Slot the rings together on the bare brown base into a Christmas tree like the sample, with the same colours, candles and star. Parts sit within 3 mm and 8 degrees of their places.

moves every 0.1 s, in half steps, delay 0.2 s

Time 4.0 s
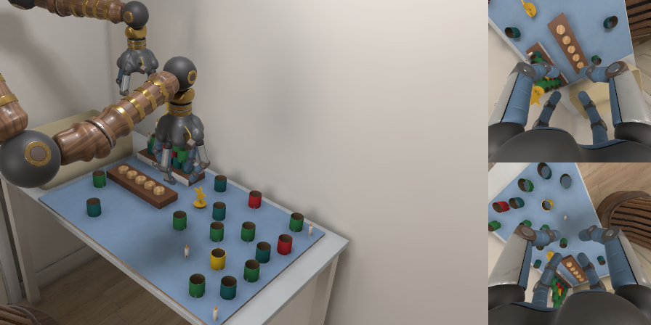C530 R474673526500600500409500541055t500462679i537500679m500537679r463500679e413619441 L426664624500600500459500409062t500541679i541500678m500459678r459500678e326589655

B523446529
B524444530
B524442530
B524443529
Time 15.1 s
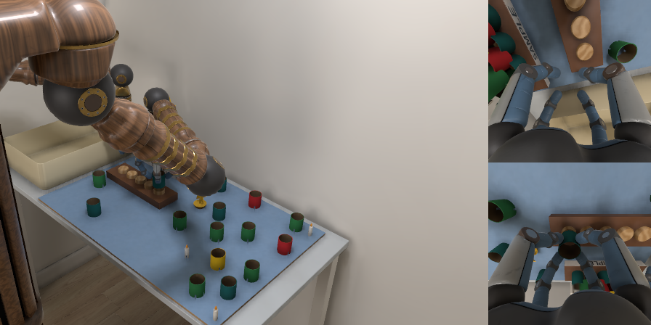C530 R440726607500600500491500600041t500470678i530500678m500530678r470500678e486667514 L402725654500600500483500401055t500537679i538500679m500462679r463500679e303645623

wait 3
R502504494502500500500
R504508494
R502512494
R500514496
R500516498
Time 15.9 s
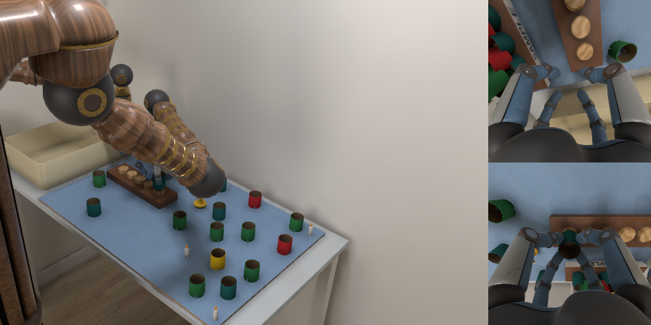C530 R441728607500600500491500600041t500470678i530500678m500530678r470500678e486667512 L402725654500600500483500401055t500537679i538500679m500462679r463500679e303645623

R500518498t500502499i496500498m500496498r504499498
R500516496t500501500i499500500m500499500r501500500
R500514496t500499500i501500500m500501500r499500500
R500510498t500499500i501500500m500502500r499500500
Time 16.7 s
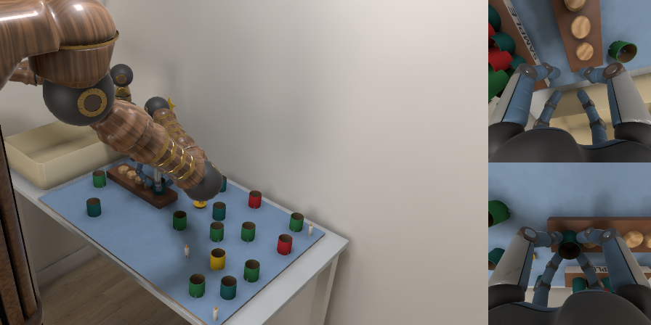C530 R441734606500600500491500600045t500467678i532500678m500532678r468500678e484669511 L402725654500600500483500401055t500537679i538500679m500462679r463500679e303645623

R502466494t500498500i503500500m500503500r497500500 L522484474
R506442486500498500500i502500501e520484502 L532484462
R512428470500494500500i502500501m500502501e530482494 L540486454
R524436442500486500500t500499501r499500501e542490468 L546488452
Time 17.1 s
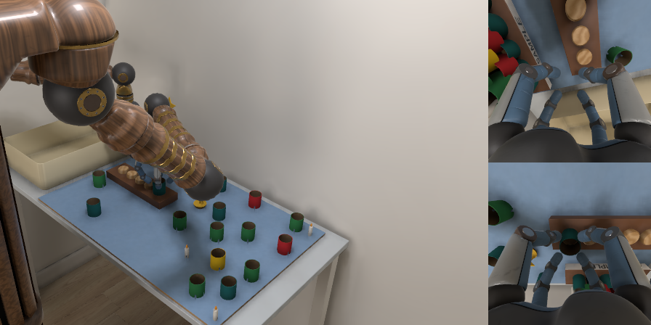C530 R441727605500600501490499599053t500464678i536500678m500536678r464500678e487668511 L407722649500600500483500401055t500537679i538500679m500462679r463500679e306645623

R537454418500480500500t500501501i498500500m500499501r502500501e568478450 L550490450
R543476404498478500500t500501500i496500499m500496499r503500499e588460439 L552490452
R547492398498478500500t500504498i493500497m500493497r507500497e583464429 L554492454
R545504396498478502500t500504500i497500500m500496500r503500500e579462423 L554494456
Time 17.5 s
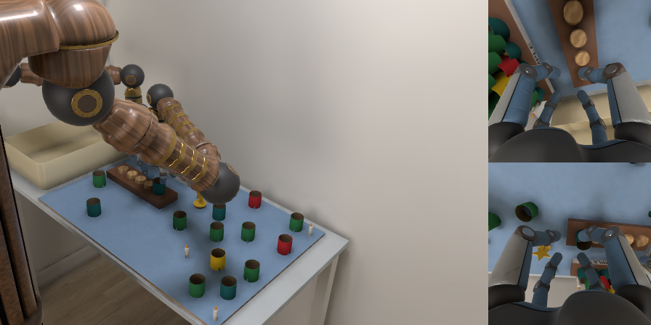C530 R448717590501600502477498597052t500464679i535500679m500536679r465500679e501663500 L417720639500600500483500401055t500537679i538500679m500462679r463500679e314647625

R545510396496478502500t500502500i498500500m500497500r503500500e567468416 L556494460
R545516396496478500500t500499501i502500501m500501501r498500501e549482408 L558494464
R545520396496480500500t500504501i497500501m500496501r503500501e537488400 L560494466
R545522398496480500500e533484398 L562496468
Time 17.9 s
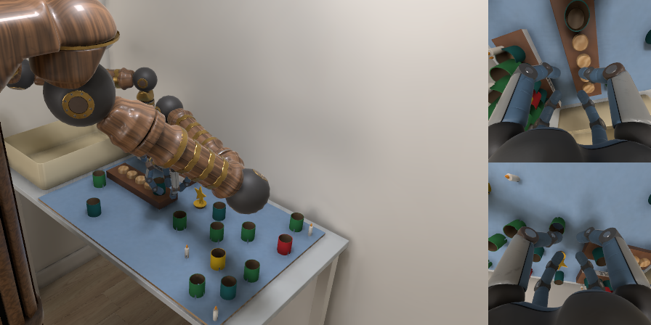C530 R457718571500600502463498593045t500467678i532500678m500532678r469500678e513658486 L428719631500600500483500401055t500537679i538500679m500462679r463500679e323648626

R545524400498478500500t500505500i496500500m500495500r504500500e531478398 L564496472
R543528402498478500500t500506500i495500500m500494500r506500500e527474400 L564498478
R539530406498480500500i495500500r505500500e523470406 L564498482
R533530422498482500500t500502499i498500499m500497499r502500499 L566498486
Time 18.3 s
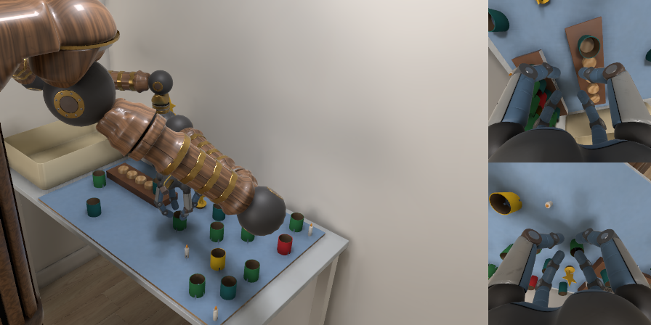C530 R466723549500600501448499586036t500472679i529500679m500528679r471500679e520655462 L442718625499600500483500401055t500537679i538500679m500462679r463500679e337648627

R524528440498486500500t500505498i493500497m500492497r507500497 L566500488e568490498
R514524464498492500500t500501500i498500500m500499500r501500500 L566500494e568486496
R506520484m500501501 L564500498e568486494
R500510494498500500500m500503501 L564502500
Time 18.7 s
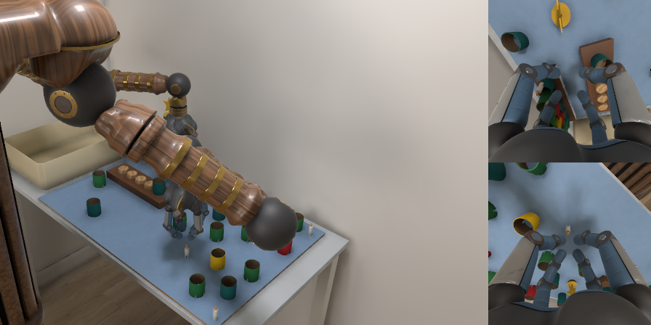C530 R473731533500600501438499578023t500478678i522500677m500521678r478500677e524648442 L459718622499600500483500401055t500537679i538500679m500462679r463500679e356646626

Rt500499500 L566504504
R498498500 L566506506
L564506510
L562508514
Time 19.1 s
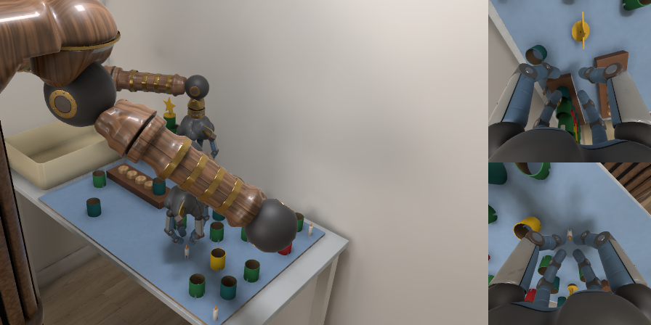C530 R474732532500600500438500578027t500477679i524500679m500523679r477500679e524649442 L475720623499600500483499401055t500537679i538500679m500462679r463500679e371643623

L560512516e566480480
L556518516e564482476
L550522516e560488472
L536528514e548496472
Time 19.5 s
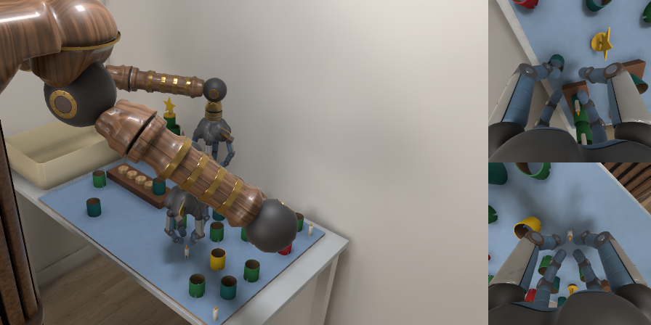C530 R474732532500600500438500578027t500476679i523500679m500523679r476500679e524649442 L487722626499600500483499401055t500537679i538500679m500462679r463500679e382640620

L522532512e536500476
L510530506
L502524502
L498516502
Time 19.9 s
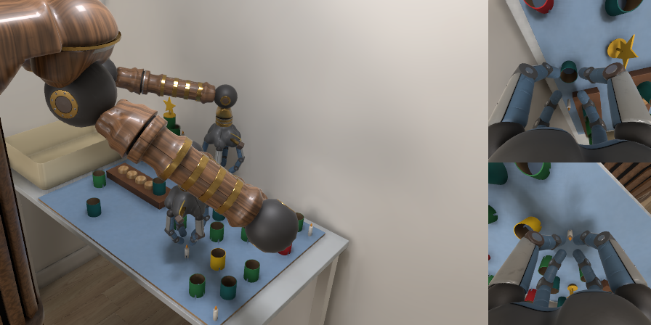C530 R474732532500600500438500578028t500476679i523500679m500523679r476500679e524649442 L495730629499600500483500401056t500537679i538500679m500462679r463500679e394639614

L496508502
L496504500
hold
hold
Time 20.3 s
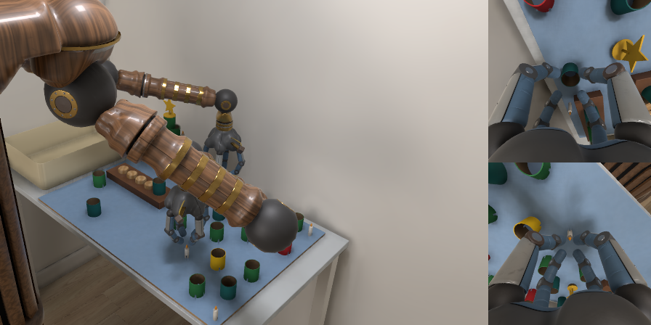C530 R474732532500600500438500578028t500476679i523500679m500523679r476500679e524649442 L495733629500600500483500401056t500537679i538500679m500462679r463500679e394640613

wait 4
R494498502 L494498500
hold
hold
hold
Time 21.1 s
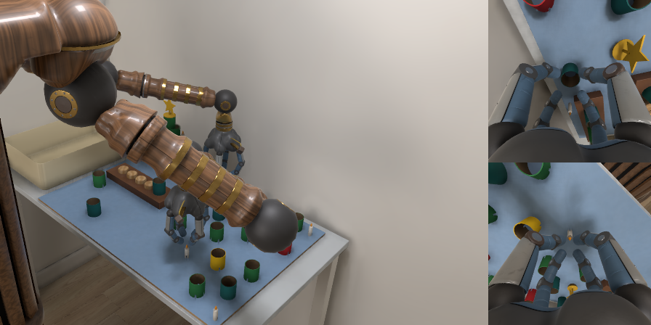C530 R473732532500600500438500578028t500476679i523500679m500523679r476500679e524649442 L495733629500600500483500401056t500537679i538500679m500462679r463500679e394640613

L494508500
L492520498
L494526498
L496526498t500497500i497500500m500503500r503500500
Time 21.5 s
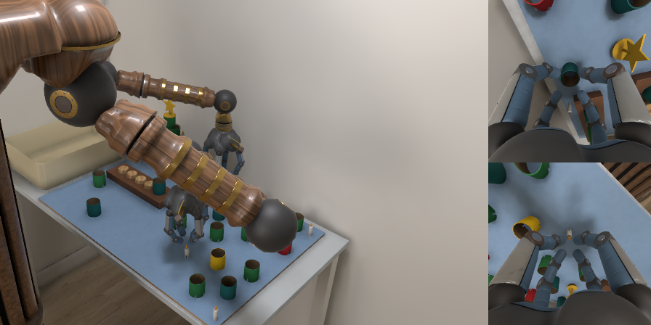C530 R473732532500600500438500578028t500476679i523500679m500523679r476500679e524649442 L495734629500600500483500401056t500537679i538500679m500462679r463500679e393641613

L498522498t500495500i495500500m500505500r505500500
L498518500t500495500r506500500
L496512500t500499500i498500500m500502500r501500500
L496506500t500496498i495500498m500505498r506500498
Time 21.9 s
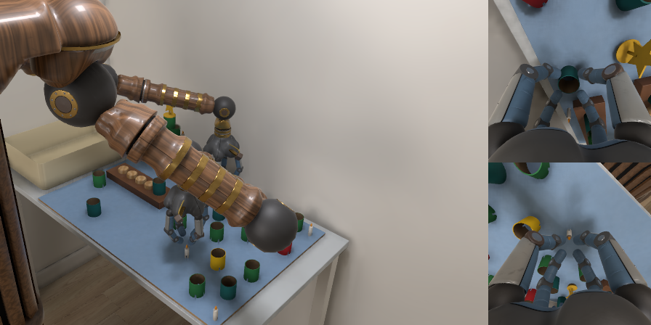C530 R473732532500600500438500578028t500476679i523500679m500523679r476500679e524649442 L494740629500600500483500401049t500534679i535500679m500466679r466500679e395643610

Lt500498500i498500500m500502500r502500500
Lt500498499i497500499m500503499r504500499
Lt500496498i493500497m500506497r507500497
hold
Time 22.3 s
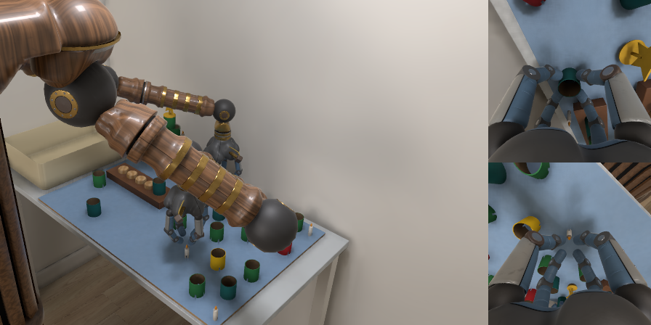C530 R473732532500600500438500578028t500476679i523500679m500523679r476500679e524649442 L494742629500600500483500401043t500531678i532500678m500468678r469500679e395644610

L496484498m500505498
L494466498i495500498
L482442492500504500500e478482526
L468424482500512500500e460480538
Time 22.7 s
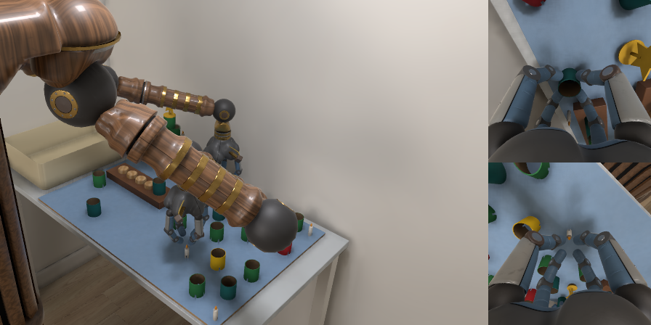C530 R473732532500600500438500578028t500476679i523500679m500523679r476500679e524649442 L494739629500600500483500401041t500530678i531500678m500469678r470500678e393643611

L446428474498522500500e442490542
L428444465498530500500e430500540
L418458465498532502500e424504533
L412468467498534502500e426504529
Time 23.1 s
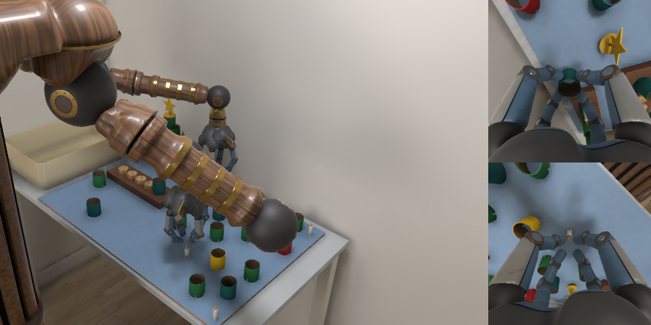C530 R473732532500600500438500578028t500476679i523500679m500523679r476500679e524649442 L486725624501600501471501404041t500530678i531500678m500469678r470500678e379641621

L410476469498536502500e424502525
L408482475498536502500e422500521
L406486483498534502500e422498519
L404490491498534504500e420496517
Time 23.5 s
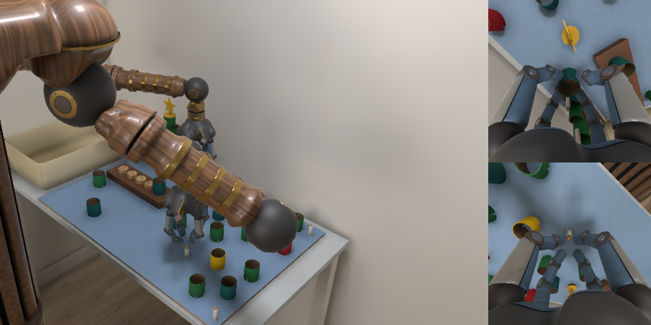C530 R473732532500600500438500578028t500476679i523500679m500523679r476500679e524649442 L467718618501600501447501415041t500530678i531500678m500469678r470500678e360642627

L404492499498536504500e420492515
L404494505498536502500e418488513
L406496513498536502500e416484511
L406498519500536502500i495498498m501505498r505501498e418480509
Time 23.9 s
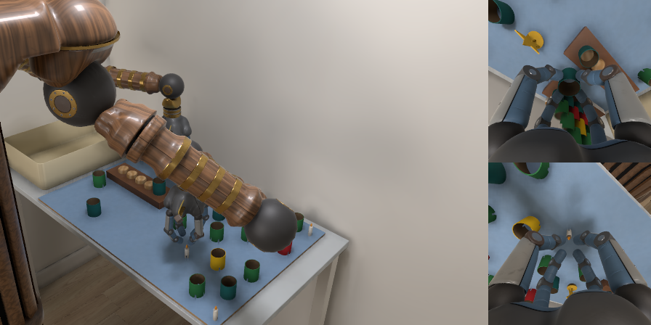C530 R473732532500600500438500578028t500476679i523500679m500523679r476500679e524649442 L447716617501600500427501432041t500530678i531500678m500469678r470500678e340641631

L408500527500534502500e418476507
L412502533498534502500e422472503
L416506539498534502500e426470501
L420508545500534502500
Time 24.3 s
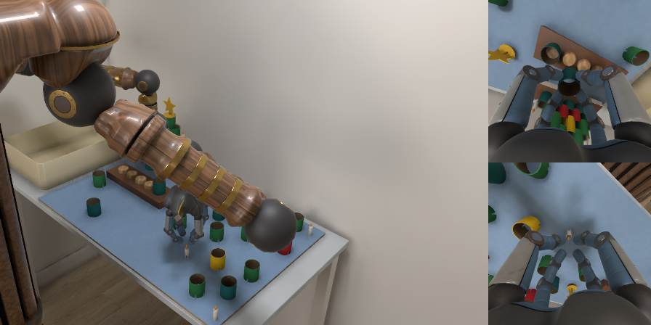C530 R473732532500600500438500578028t500476679i523500679m500523679r476500679e524649442 L427716622501600500411501454041t500530678i531500678m500469678r470500678e321636632

L424512547500534502500
L430516550500532500500
L442524544500526500500
L458526534500520502500
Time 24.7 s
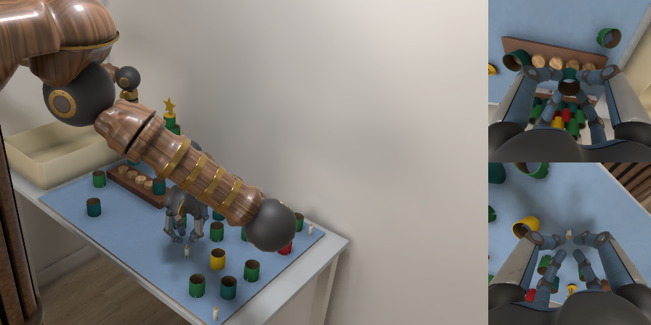C530 R473732532500600500438500578028t500476679i523500679m500523679r476500679e524649442 L410719632500600500402500479041t500530678i531500678m500469678r470500678e305630631

L478526518e496496500
L492520506
R500500498 L500510498502500500500
hold
